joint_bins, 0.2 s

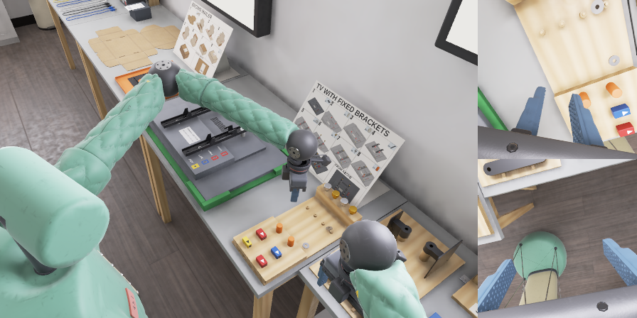R joints 104 68 -79 134 -70 103 -112, 519 -296 289, 0 0 -100, 0 -100 0, 110. L joints 99 38 -98 110 95 -86 36, 721 87 130, 0 1 -100, -57 -82 -1, 31. Torso joints 573. Camera 161 -462 1019, 39 61 -69, 84 -54 0

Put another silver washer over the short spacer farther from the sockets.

128 128 128 128 128 128 128 255 129 113 127 126 129 132 162 72 128
